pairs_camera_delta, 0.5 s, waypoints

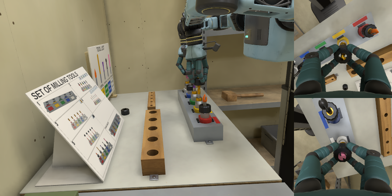R 211 -143 1112, 5 98 19, -93 -2 36, 15, tips 20 -16 129, 19 15 130, -19 16 130, -19 -18 130. L 202 -73 821, 17 96 24, -53 29 -80, 16, tips 20 15 129, 19 -17 130, -19 -16 130, -19 16 130. Base. Camera 376, -9 -95 -29

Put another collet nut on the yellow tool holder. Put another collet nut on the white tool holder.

R: position x=+2 y=+19 z=+6 grip=-15 thumb thumb_x=-2 thumb_y=+24 thumb_z=-12 index index_x=+2 index_y=-39 index_z=-28 middle middle_x=+2 middle_y=-38 middle_z=-26 ring ring_x=+2 ring_y=+40 ring_z=-28 | L: position x=+2 y=+27 z=+8 grip=-15 thumb thumb_x=-2 thumb_y=-25 thumb_z=-13 index index_x=+2 index_y=+41 index_z=-29 middle middle_x=+2 middle_y=+39 middle_z=-27 ring ring_x=+2 ring_y=-38 ring_z=-25 | base forward=+0 left=+0 turn_left=+0.0
